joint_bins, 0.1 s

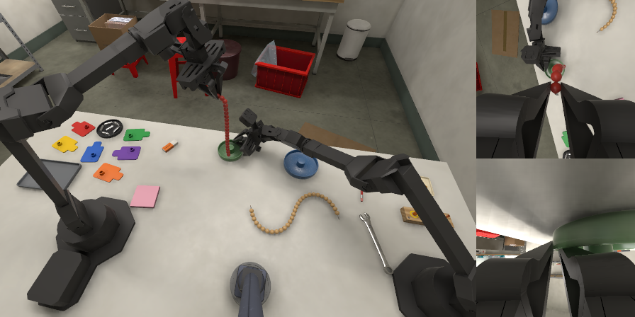R joints 50 60 49 52 25 -64, 474 134 19, 23 81 -54, -96 26 -2, 5. L joints 41 10 64 5 93 114, 383 163 296, 11 -21 -97, -94 28 -17, 12. Camera -87 14 660, 59 11 -80, 19 -98 0

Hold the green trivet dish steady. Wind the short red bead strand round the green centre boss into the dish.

128 128 128 128 128 128 0 128 134 119 126 130 128 8
